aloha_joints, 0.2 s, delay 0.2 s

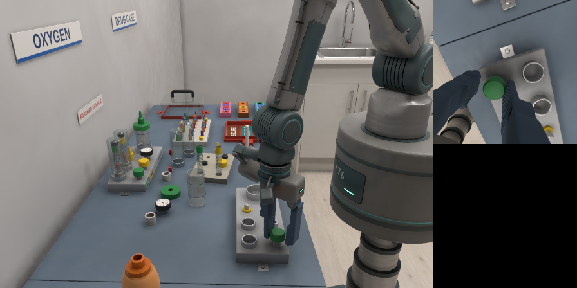R joints -21 40 120 0 19 163, 455 168 59, 0 0 -100, 62 -78 0, 38. Torso joints 238. Base. Camera 722 763 549, -22 -89 -40, -97 24 -2
[-0.375, 0.701, 2.102, 0.008, 0.334, 2.837, 0.42, 0.238, 0.000, 0.000, 0.000]

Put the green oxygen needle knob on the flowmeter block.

[-0.375, 0.704, 2.097, 0.004, 0.338, 2.744, 0.45, 0.238, 0.000, 0.000, 0.000]
